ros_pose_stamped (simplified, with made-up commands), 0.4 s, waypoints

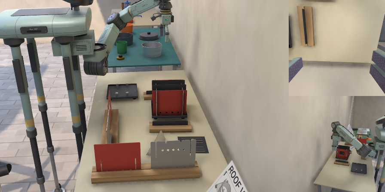R 631 147 299, 0 0 -100, 0 100 0, 120. Base. Camera 360 -1604 805, 7 89 -45, 100 -9 -2
pose: {position: {x: 0.6311, y: 0.1472, z: 0.2986}, orientation: {x: 0.000, y: 1.000, z: -0.001, w: 0.000}}
gripper: {position: 0.1199}
base: {forward: 0.0000, left: 0.0000, turn_left: 0.000}

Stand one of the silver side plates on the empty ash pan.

pose: {position: {x: 0.6308, y: 0.1465, z: 0.2990}, orientation: {x: 0.000, y: 1.000, z: 0.000, w: 0.000}}
base: {forward: -0.0084, left: -0.0677, turn_left: 0.038}
